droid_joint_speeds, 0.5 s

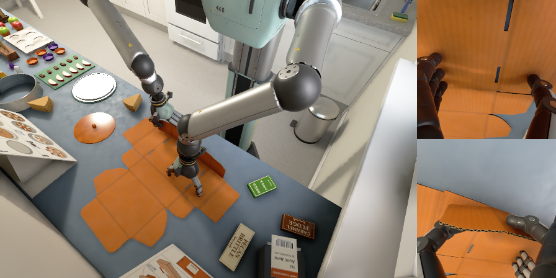R joints 87 29 -120 109 -53 -9 54, 421 -96 906, -3 13 -99, -39 91 14, 47, tips 0 -32 129, 23 101 131, 0 33 131, -23 101 130. L joints 87 19 -124 84 -50 -4 59, 559 115 880, 11 -4 -99, 12 99 -2, 120, tips 0 70 145, 23 -68 147, 0 -68 147, -23 -67 147. Torso joints 870. Base. Camera 818 381 1672, -48 -32 -81, -59 81 3

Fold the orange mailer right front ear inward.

[-0.17, 0.31, 0.07, 0.16, 0.32, -0.38, 0.29, 0.66, 0.000, 0.000, 0.000, 0.000, 0.000, 0.000, 0.000, 0.000, 0.001, 0.000, -0.004, 0.001, 0.00, 0.00, 0.00, -0.01, 0.00, 0.00, 0.00, 0.08, 0.000, 0.000, 0.000, 0.000, 0.002, -0.002, 0.000, 0.000, 0.000, 0.000, 0.000, 0.000, 0.000, 0.000, 0.000, 0.000]
